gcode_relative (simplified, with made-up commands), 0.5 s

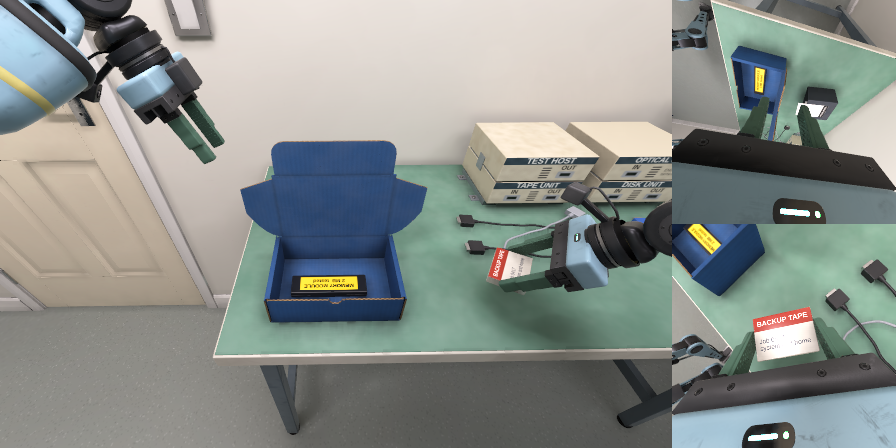R 530 -312 91, 35 52 -78, 84 -54 1, 79. L 631 188 269, 0 -39 -92, 100 1 0, 41. Base. Head -1 42. Camera 207 -1 488, 74 -1 -67, -1 -100 0

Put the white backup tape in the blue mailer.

T1 G91 G1 X3.6 Y121.8 Z19.7 A-3.8 B1.7 C14.3 S74.0
